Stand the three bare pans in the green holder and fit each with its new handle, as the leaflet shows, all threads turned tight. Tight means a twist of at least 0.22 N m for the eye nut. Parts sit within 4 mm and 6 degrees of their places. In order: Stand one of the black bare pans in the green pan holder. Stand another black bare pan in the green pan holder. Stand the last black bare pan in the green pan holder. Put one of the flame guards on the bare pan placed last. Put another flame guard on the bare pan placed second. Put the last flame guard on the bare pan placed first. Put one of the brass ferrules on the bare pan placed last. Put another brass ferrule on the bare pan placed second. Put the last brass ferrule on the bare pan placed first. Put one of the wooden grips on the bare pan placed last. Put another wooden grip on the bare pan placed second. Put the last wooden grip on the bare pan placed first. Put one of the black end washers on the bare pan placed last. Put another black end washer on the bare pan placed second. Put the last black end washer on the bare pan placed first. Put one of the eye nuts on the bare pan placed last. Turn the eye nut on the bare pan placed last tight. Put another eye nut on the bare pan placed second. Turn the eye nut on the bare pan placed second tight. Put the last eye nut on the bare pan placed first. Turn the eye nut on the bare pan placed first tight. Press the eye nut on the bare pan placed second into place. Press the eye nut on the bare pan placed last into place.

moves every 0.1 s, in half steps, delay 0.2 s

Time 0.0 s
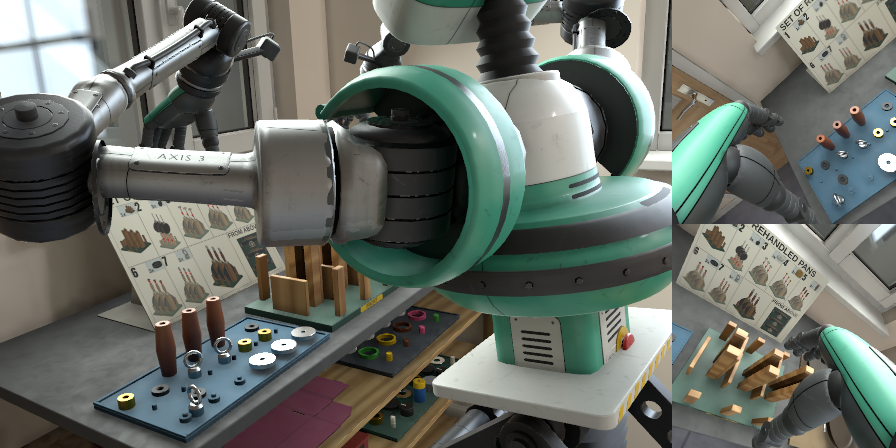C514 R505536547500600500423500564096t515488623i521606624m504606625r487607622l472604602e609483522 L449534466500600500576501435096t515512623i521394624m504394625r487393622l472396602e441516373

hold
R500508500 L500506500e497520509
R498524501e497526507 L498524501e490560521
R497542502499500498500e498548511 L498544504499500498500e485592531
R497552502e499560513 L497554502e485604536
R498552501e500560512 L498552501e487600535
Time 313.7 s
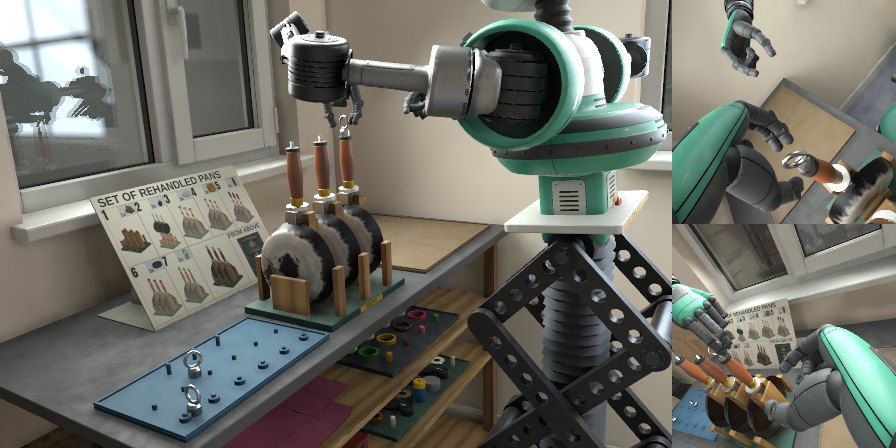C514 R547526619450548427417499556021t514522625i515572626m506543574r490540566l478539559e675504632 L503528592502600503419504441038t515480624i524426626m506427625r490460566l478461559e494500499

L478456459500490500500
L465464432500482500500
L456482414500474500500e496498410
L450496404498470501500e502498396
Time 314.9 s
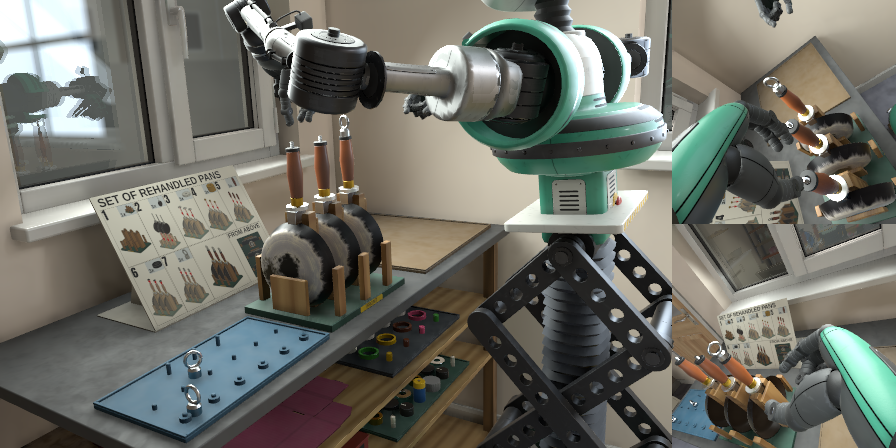C514 R547526619450547427417499556021t514522625i515572626m506543574r490540566l478539559e675504632 L479522549500600503454503411037t515479625i524427626m506427625r490460566l478461559e499502456

L460564424498470501500
L463572429498470501500
L464576433497470499500
L465578435497470499500
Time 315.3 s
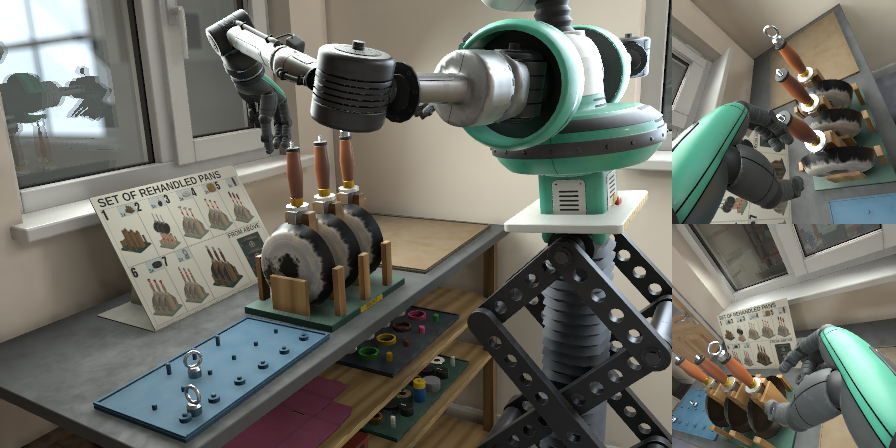C514 R547526619450548427417500556021t514522625i515572626m506543574r490540566l478539559e675504632 L469534532500600502475502403037t515479625i524427626m506427625r490460566l478461559e507507442

L466580436498470501500
L467582435498470501500
L469582437500470500500
L467582435500470500500
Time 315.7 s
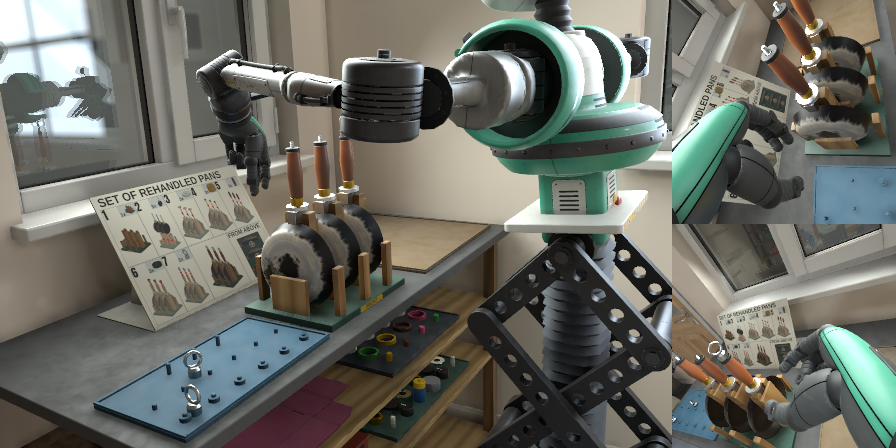C514 R547526619450548427417499556021t514522625i515572626m506543574r490540566l478539559e675504632 L462550518500600501497501400037t515479625i524427626m506427625r490460566l478461559e515510433

L466582436498470501500
L467582438498468501500
L467582438499468503500
L467582435499470503500
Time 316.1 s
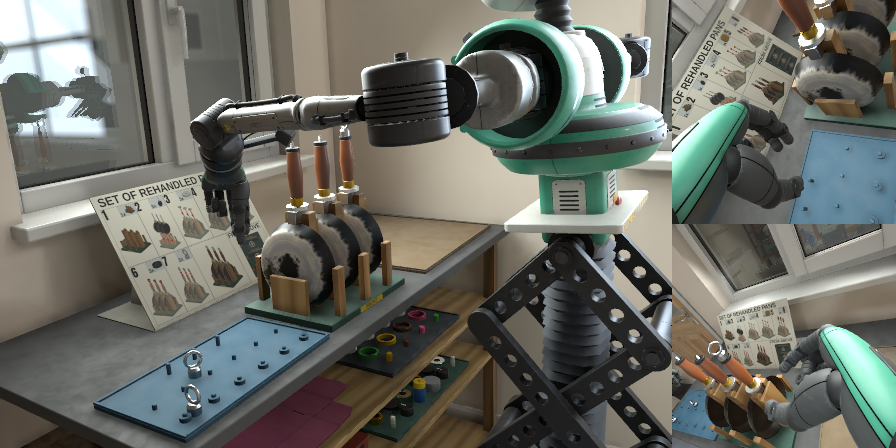C514 R547526619450548427417499556021t514522625i515572626m506543574r490540566l478539559e675504632 L454568504500600500519501402037t515479625i524427626m506427625r490460566l478461559e521511428

L467582435500470500500
L467580438500470500500
L468580440499472503500
L473574451499478503500
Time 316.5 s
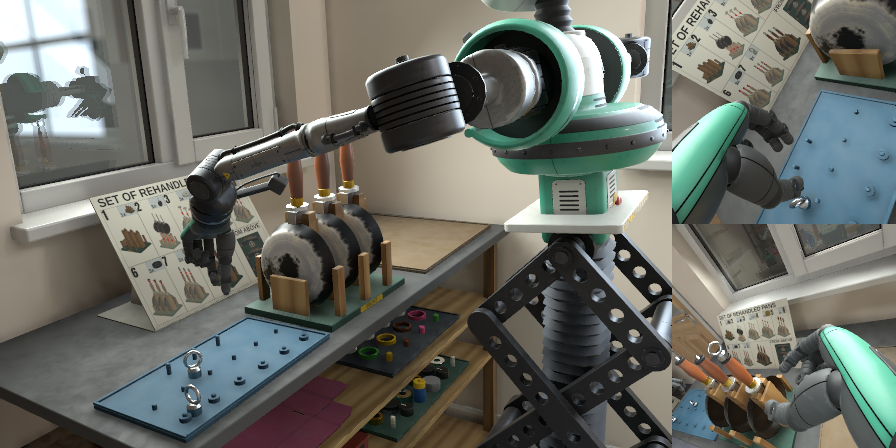C514 R547526619450548427417499556021t514522625i515572626m506543574r490540566l478539559e675504632 L447585491500600500540500408037t515479625i524427626m506427625r490460566l478461559e523512426

L482562464500486500500
L490544480500494500500
L496526491
L499510498
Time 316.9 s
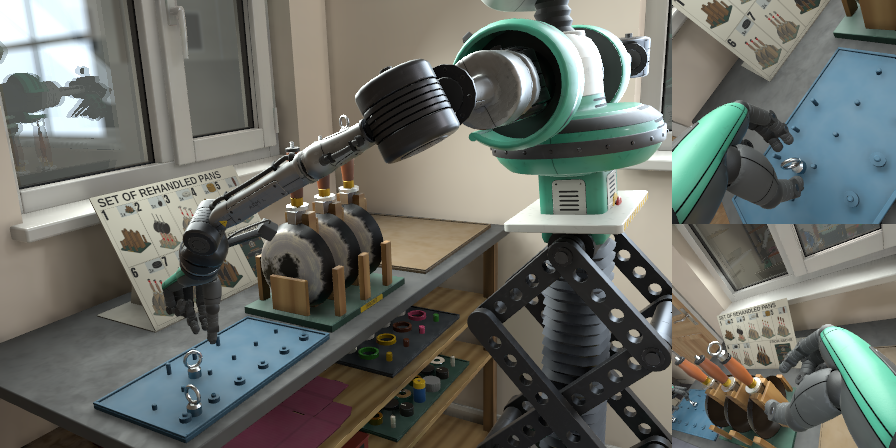C514 R547526619450548427417499556021t514522625i515572626m506543574r490540566l478539559e675504632 L441601481500600501554501416037t515479625i524427626m506427625r490460566l478461559e520514428

L500502500
hold
hold
L498502501
L491510504
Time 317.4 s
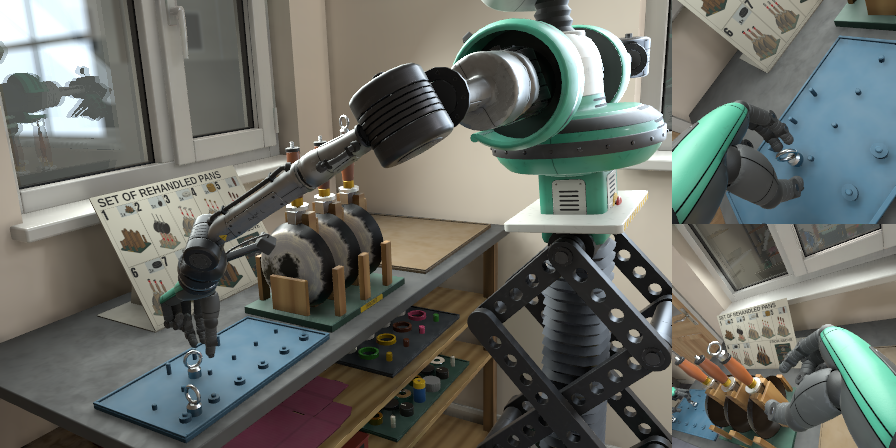C514 R547526619450548427417499556021t514522625i515572626m506543574r490540566l478539559e675504632 L441604480499600500555501417037t515479625i524427626m506427625r490460566l478461559e519515429

L482520509
L474536515498500501500
L471546514
L479542509
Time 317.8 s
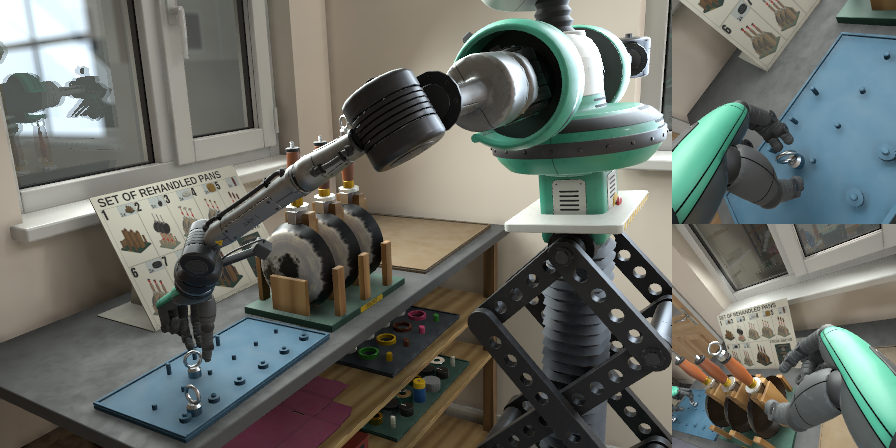C514 R547526619450548427417499556021t514522625i515572626m506543574r490540566l478539559e675504632 L438608481499600500555501417037t515479625i524427626m506427625r490460566l478461559e517516431

L492532503
L498520501
L500510500
L500504500
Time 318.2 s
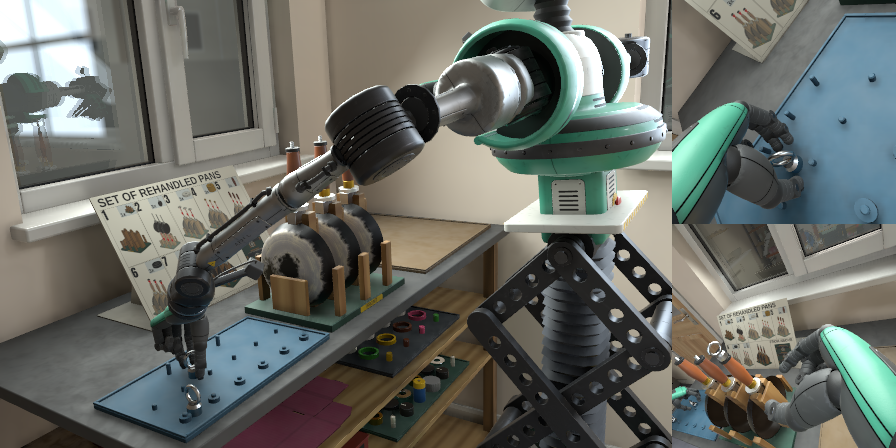C514 R547526619450548427417500556021t514522625i515572626m506543574r490540566l478539559e675504632 L435616482499600500555500417037t515479625i524427626m506427625r490460566l478461559e512521437

hold
hold
Lt500494500i500506500m500505500
hold
Lt500494500i500506500m500505500
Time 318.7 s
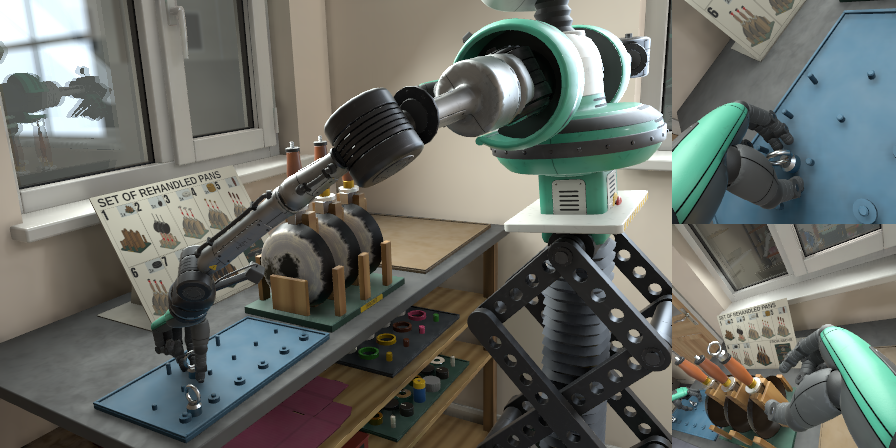C514 R547526619450548427417499556021t514522625i515572626m506543574r490540566l478539559e675504632 L435617483499600500555500417037t515479625i524427626m506427625r490460566l478461559e511522437

Lt500494499i500506499m500505500
Lt500494499i500506499m500505500
Lt500495500i500505500m500505500
Li500504500m500505500
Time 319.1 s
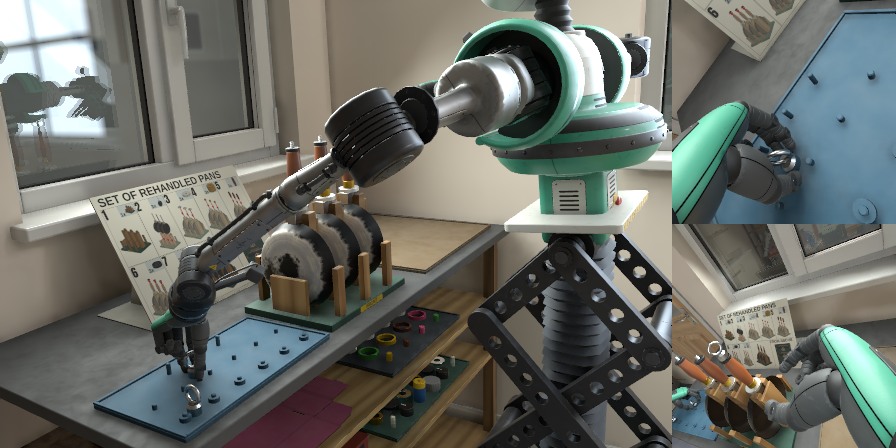C514 R547526619450548427417499556021t514522625i515572626m506543574r490540566l478539559e675504632 L435617483499600500555500417022t515472624i524436625m506434625r490460566l478461559e511521437

Lt500502500i500504500m500505500
Lt500496499i499502500m500502500
Lt501486496i499504499m500504498r500500498l501500498
Lt502477493i498507497m499507496r500500497
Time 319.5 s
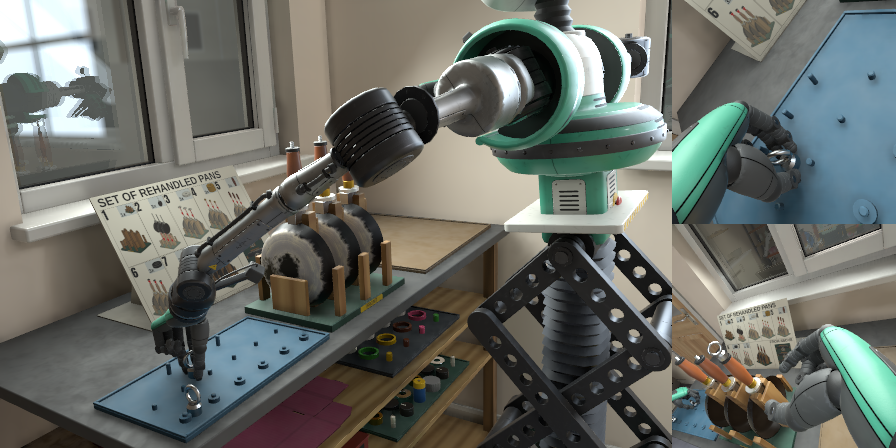C514 R547526619450548427417499556021t514522625i515572626m506543574r490540566l478539559e675504632 L435617483499600500555500417017t515471625i524440625m506439626r490460566l478461559e511521437

Lt503476491i498509496m499510495r500500497l501500497
Li498511496m499512495r500500497
Lt502482494i499510497m500510496r500500497l500500498
Lt501486496i499508498m500509497r500500497l500500498
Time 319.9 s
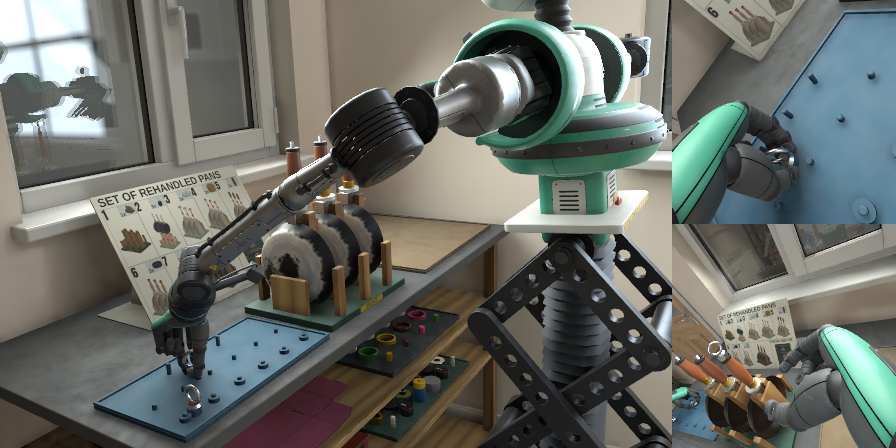C514 R547526619450548427417499556021t514522625i515572626m506543574r490540566l478539559e675504632 L435617483499600500555500417013t515467624i523440625m506438625r490460563l479461557e511521437

Lm500509496r500500497l500499498
Ll500499498
L500492500t501484495r500499497l500499498
L501476502
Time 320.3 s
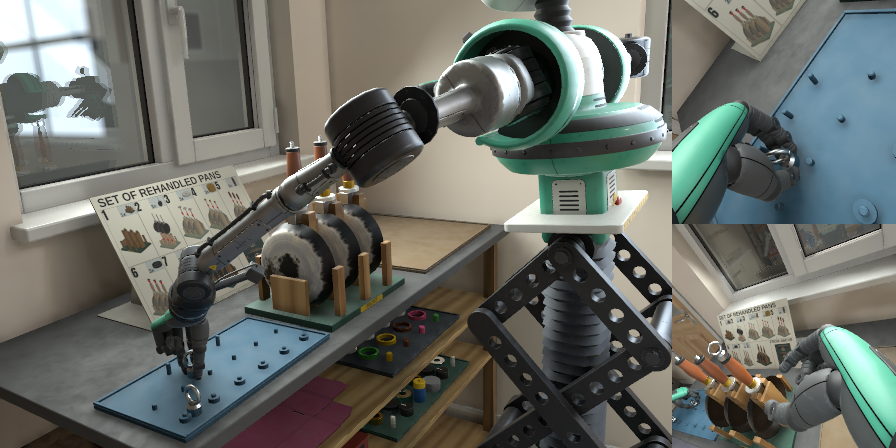C514 R547526619450548427417499556021t514522625i515572626m506543574r490540566l478539559e675504632 L435617483499600500555500417013t515468624i524440625m506439625r490460559l479460554e511522437

L507452510m500508497l500499498
L516428525500498500500
L523414540500496500500t501483494r499499499
L531410551500494500500t501482494i499508497m499509496
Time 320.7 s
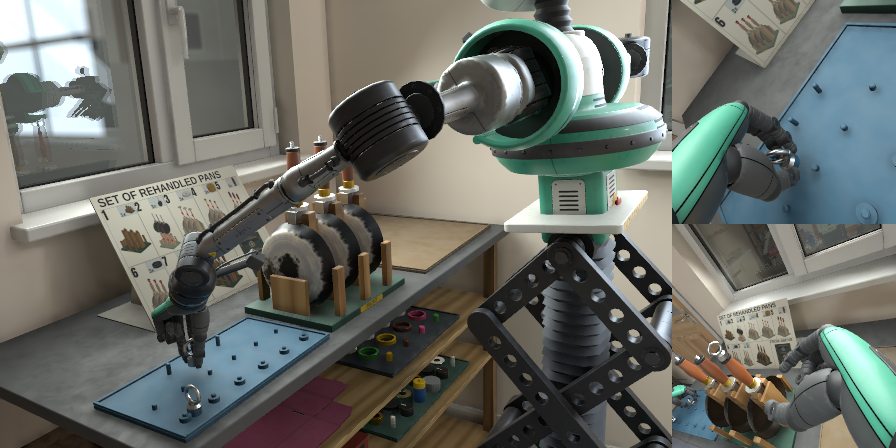C514 R547526619450548427417500556021t514522625i515572626m506543574r490540566l478539559e675504632 L436610484499600500555500417013t515468624i524440625m506439625r490459557l478459552e513519435

L535412558t502480493i498509497m499511495r500498499
L536412560502496499500t502478492i498510496m499512494
L536412560502496499500
L536412560499494498500
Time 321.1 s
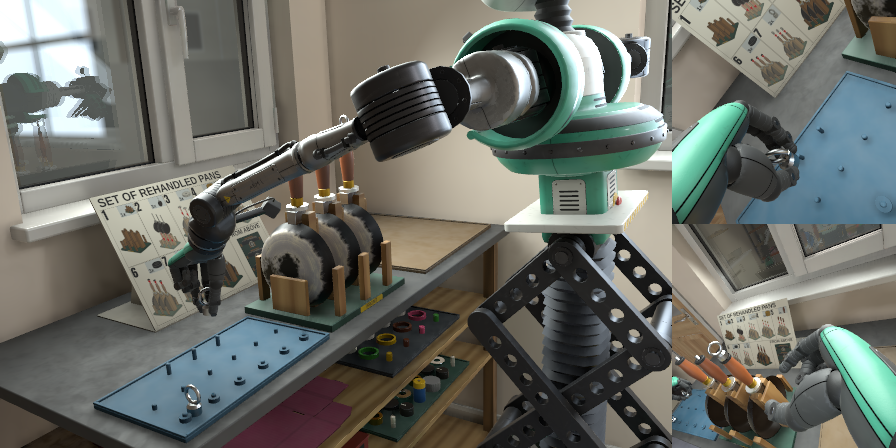C514 R547526619450548427417499556021t514522625i515572626m506543574r490540566l478539559e675504632 L442591495498600500558501418013t515467624i524441625m506439625r490457556l478458551e519514429

L536412563499494498500m500511495
L536414563
L536414560502496499500
L536412560502496499500
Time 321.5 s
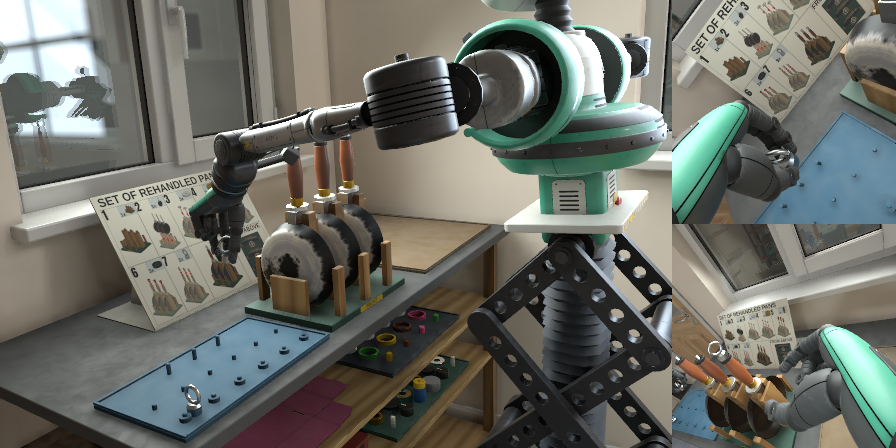C514 R547526619450548427417499556021t514522625i515572626m506543574r490540566l478539559e675504632 L450573507498600499561501421013t515468624i524441625m506439625r490457556l478458551e522511427

L538412561502496499500
L538412561499496498500
L536414560499496498500
L536414563500496500500
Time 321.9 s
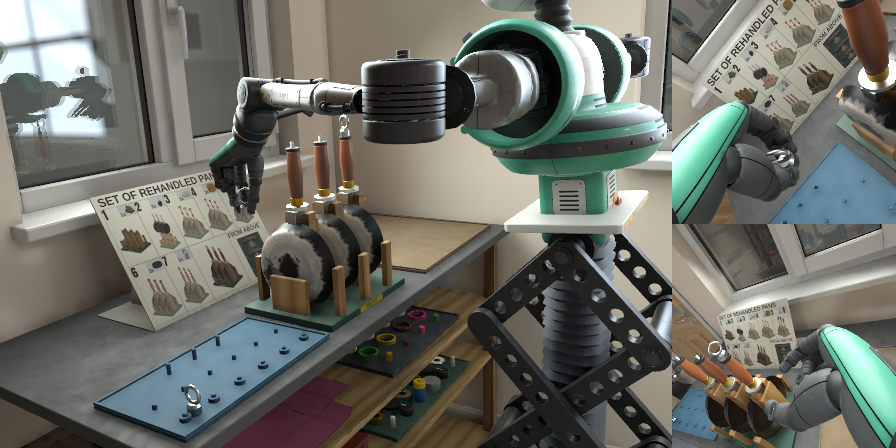C514 R547526619450548427417499556021t514522625i515572626m506543574r490540566l478539559e675504632 L458554520498600500563501423013t515468624i524441625m506439625r490457556l478458551e520510428

Re502500499 L537414564500496500500e460484538
L540418565500496500500
L543422570500496500500
L547434577499496498500
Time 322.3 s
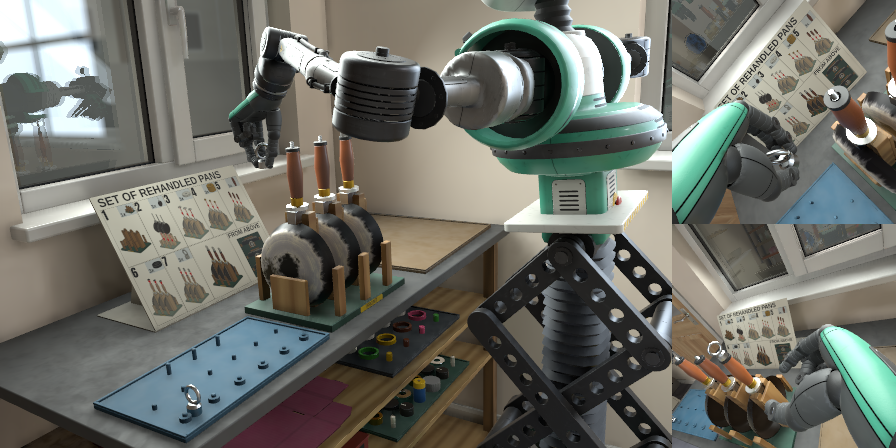C514 R547526619450548427417500556021t514522625i515572626m506543574r490540566l478539559e675504632 L466536533498600500566501425013t515468624i524441625m506439625r490457556l478458551e512509435

L549446583500496500500
L552464588500496500500e456472576
L554482591502496499500e460472578
L554498591502496499500e467476581
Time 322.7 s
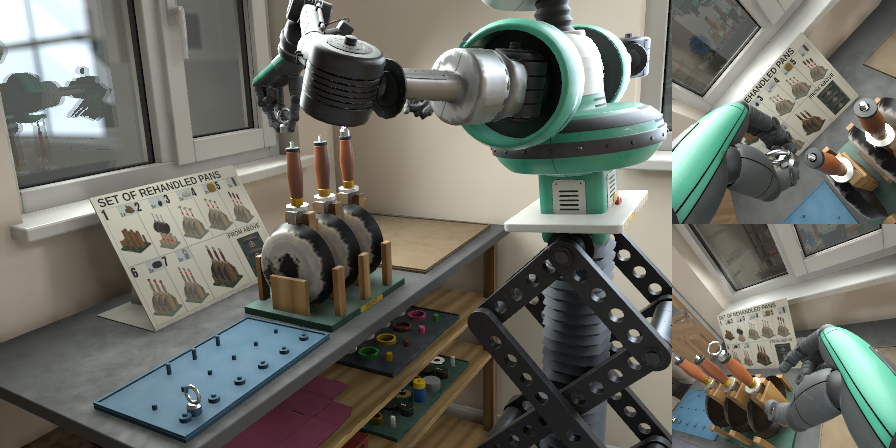C514 R547526619450548427417500556021t514522625i515572626m506543574r490540566l478539559e675504632 L477524549498600500568501427013t515468624i524441625m506439625r490457556l478458551e502504448

L550514580500496500500
L539518563
L525522539
L511516517
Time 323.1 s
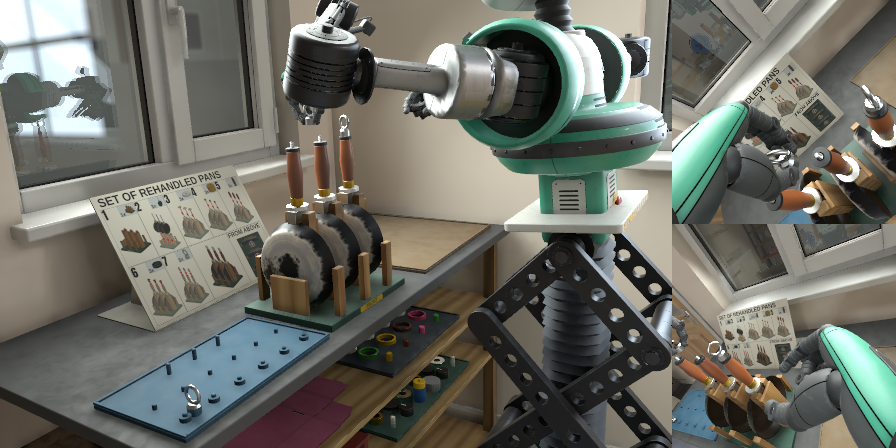C514 R547526619450548427417500556021t514522625i515572626m506543574r490540566l478539559e675504632 L488524567499600500570501429013t515468624i524441625m506439625r490457556l478458551e496499465

L503510505
hold
hold
hold
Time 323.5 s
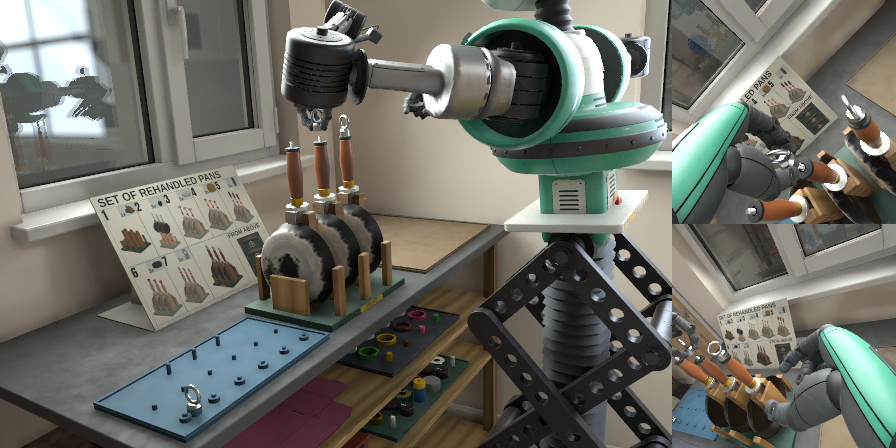C514 R547526619450548427417500556021t514522625i515572626m506543574r490540566l478539559e675504632 L490527570499600500570501429013t515468624i524441625m506439625r490457556l478458551e494500470

L502500499
L501504497502500499500
L501506497
L501508497501500497500
L501508497501500497500
